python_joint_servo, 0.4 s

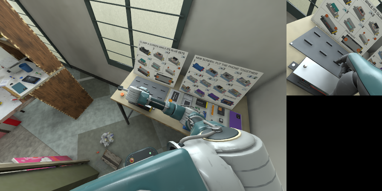R joints 25 28 -49 113 -1 -108 88, 475 -125 84, 0 0 -100, 71 -70 0, 72, tips 15 -12 123, 16 106 124, 6 43 78, -10 40 66, -21 39 60. Torso joints 838. Base. Head -18 57. Camera 119 -25 691, 51 -17 -84, -32 -95 0
arm.servo_j([0.429, 0.487, -0.848, 1.964, -0.011, -1.886, 1.538])
arm.gripper.move(0.072)
arm.move_thumb(0.015, -0.012, 0.123)
arm.move_index(0.016, 0.106, 0.124)
arm.move_middle(0.006, 0.043, 0.078)
arm.move_ring(-0.010, 0.040, 0.066)
arm.move_little(-0.021, 0.039, 0.060)
torso.move(0.838)
base.move(0.000, 0.000, 0.000)
head.move(-0.321, 1.000)

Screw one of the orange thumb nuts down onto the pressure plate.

arm.servo_j([0.440, 0.500, -0.859, 1.965, 0.009, -1.836, 1.488])
arm.gripper.move(0.060)
arm.move_thumb(0.015, -0.003, 0.125)
arm.move_index(0.015, 0.091, 0.126)
arm.move_middle(0.006, 0.043, 0.074)
